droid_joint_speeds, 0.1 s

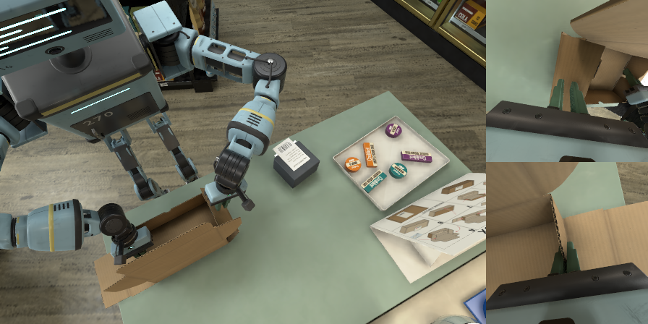R joints 123 25 -125 107 -129 58 -79, 547 -120 803, 50 -1 -87, -2 -100 0, 3. L joints 112 44 -89 97 -83 75 -128, 530 168 904, 0 -30 -95, -1 -95 30, 13. Torso joints 403. Base. Camera 833 140 1703, -44 17 -88, 48 88 -7

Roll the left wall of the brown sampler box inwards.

[0.03, 0.00, 0.01, 0.02, 0.02, 0.02, 0.00, 1.00, 0.31, -0.30, -0.38, -0.04, -0.17, 0.25, 0.31, 0.58, -0.008, 0.000, 0.000, 0.00]
